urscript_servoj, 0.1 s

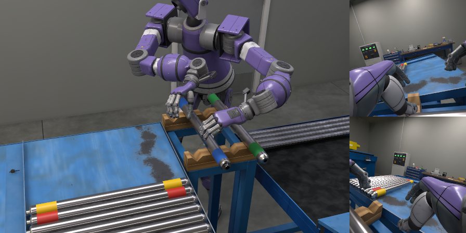R joints 103 -8 -83 89 11 -99 113, 555 192 1053, 50 28 -82, 84 -40 38, 50, tips 15 14 125, 21 79 126, 4 80 125, -12 80 122. L joints 98 62 -64 65 131 -56 -37, 620 330 1054, 13 -53 -84, -83 40 -38, 50, tips 15 -14 124, 21 -79 126, 4 -79 125, -12 -80 121. Torso joints 431. Base. Camera 1781 800 1843, -77 -40 -50, -47 88 2
servoj([1.7938, -0.1362, -1.4415, 1.5503, 0.1906, -1.7233, 1.9738]) # right
rq_move(121) # right
set_thumb([0.015, 0.014, 0.125]) # right
set_index([0.021, 0.079, 0.126]) # right
set_middle([0.004, 0.080, 0.125]) # right
set_ring([-0.012, 0.080, 0.122]) # right
servoj([1.7038, 1.0847, -1.1179, 1.1270, 2.2923, -0.9726, -0.6499]) # left
rq_move(121) # left
set_thumb([0.015, -0.014, 0.124]) # left
set_index([0.021, -0.079, 0.126]) # left
set_middle([0.004, -0.079, 0.125]) # left
set_ring([-0.012, -0.080, 0.121]) # left
set_torso([0.431])
set_base([0.000, 0.000, 0.0000])

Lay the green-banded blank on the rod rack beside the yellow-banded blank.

servoj([1.7939, -0.1382, -1.4419, 1.5473, 0.1904, -1.7232, 1.9734]) # right
set_index([0.021, 0.079, 0.125]) # right
set_middle([0.004, 0.080, 0.126]) # right
servoj([1.7029, 1.0855, -1.1172, 1.1270, 2.2936, -0.9725, -0.6511]) # left
set_index([0.021, -0.079, 0.125]) # left
set_base([-0.038, 0.036, -0.0423])
